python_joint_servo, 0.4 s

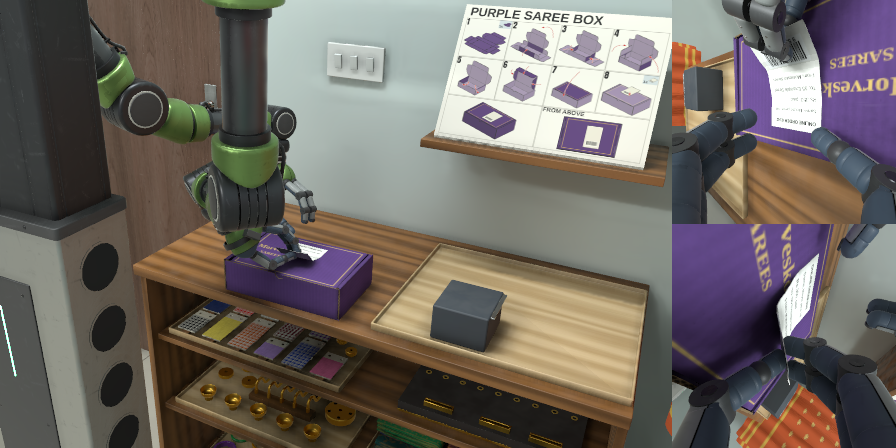R joints -46 -3 83 -23 -96 72, 424 -102 103, 65 -58 -49, 62 3 78, 0, tips 0 -5 144, 12 6 146, -12 6 146. L joints -22 26 56 5 -90 -84, 515 -71 131, -30 -64 -71, 9 72 -69, 45, tips 0 32 145, 12 -31 147, -12 -30 147. Torso joints 763. Base. Camera -649 -695 715, 83 38 -41, 42 -90 3
right.servo_j([-0.807, -0.054, 1.440, -0.410, -1.671, 1.256])
right.gripper.move(0.000)
right.move_thumb(0.000, -0.005, 0.144)
right.move_index(0.012, 0.006, 0.146)
right.move_middle(-0.012, 0.006, 0.146)
left.servo_j([-0.385, 0.453, 0.976, 0.089, -1.573, -1.465])
left.gripper.move(0.045)
left.move_thumb(0.000, 0.032, 0.145)
left.move_index(0.012, -0.031, 0.147)
left.move_middle(-0.012, -0.030, 0.147)
torso.move(0.763)
base.move(0.000, 0.000, 0.000)

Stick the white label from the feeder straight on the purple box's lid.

right.servo_j([-0.806, -0.054, 1.438, -0.411, -1.671, 1.256])
right.move_thumb(0.000, 0.015, 0.133)
right.move_index(0.012, -0.014, 0.135)
right.move_middle(-0.012, -0.016, 0.134)
left.servo_j([-0.476, 0.475, 0.891, 0.105, -1.501, -1.382])
